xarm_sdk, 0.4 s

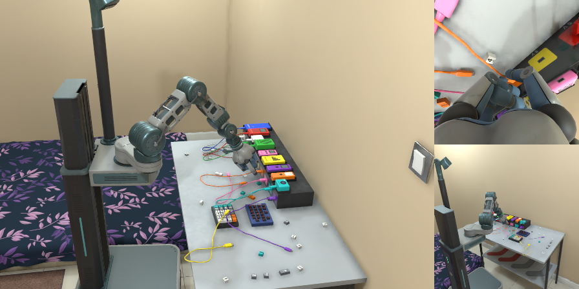R 615 86 37, 52 6 -85, 85 10 52, 0, tips 0 21 128, 10 0 158, 0 -19 95, -11 0 158. Base. Camera 322 -1707 1115, 6 89 -46, 100 -6 2
arm.set_servo_cartesian([614.7, 85.9, 37.3, 148.7, -0.1, 96.5])
arm.set_gripper_position(0)
arm.move_thumb(0.0, 21.5, 128.0)
arm.move_index(9.7, 0.0, 157.5)
arm.move_middle(0.0, -18.7, 95.3)
arm.move_ring(-10.6, 0.0, 157.7)
base.move(0.0, 0.0, 0.0)

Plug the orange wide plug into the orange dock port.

arm.set_servo_cartesian([624.9, 87.2, 38.2, 148.1, -0.2, 96.4])
arm.move_thumb(0.0, 27.4, 121.6)
arm.move_index(6.1, 0.0, 157.2)
arm.move_middle(0.0, -23.3, 98.0)
arm.move_ring(-4.7, 0.0, 155.9)
base.move(0.1, 0.0, 0.0)
